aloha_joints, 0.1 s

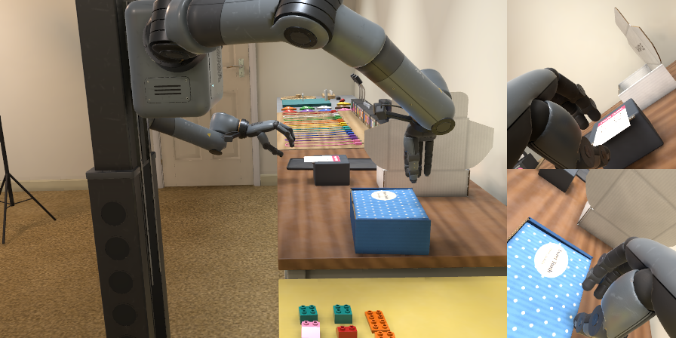R joints 83 56 -108 82 -33 35 106, 572 -75 938, 0 0 -100, 20 98 0, 28, tips 17 25 123, 26 69 125, 6 69 124, -15 70 121. L joints -61 12 15 116 -35 31 57, 282 423 897, 66 0 -75, -75 0 -66, 31, tips 17 -23 124, 26 -70 125, 6 -70 124, -15 -71 121. Torso joints 709. Base. Camera 297 -1220 1247, -7 97 -25, 100 6 -4
[-1.059, 0.213, 0.268, 2.025, -0.611, 0.533, 0.987, 0.32, 0.017, -0.023, 0.124, 0.026, -0.070, 0.125, 0.006, -0.070, 0.124, -0.015, -0.071, 0.121, 1.457, 0.980, -1.890, 1.432, -0.571, 0.606, 1.845, 0.29, 0.017, 0.025, 0.123, 0.026, 0.069, 0.125, 0.006, 0.069, 0.124, -0.015, 0.070, 0.121, 0.709, 0.000, 0.000, 0.000]

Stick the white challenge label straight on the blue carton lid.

[-0.915, 0.089, 0.290, 1.864, -0.540, 0.724, 0.817, 0.32, 0.017, -0.023, 0.124, 0.026, -0.070, 0.125, 0.006, -0.070, 0.124, -0.015, -0.070, 0.121, 1.458, 0.979, -1.890, 1.431, -0.571, 0.606, 1.846, 0.30, 0.017, 0.024, 0.124, 0.026, 0.070, 0.124, 0.006, 0.069, 0.124, -0.015, 0.070, 0.121, 0.709, 0.000, 0.000, 0.000]
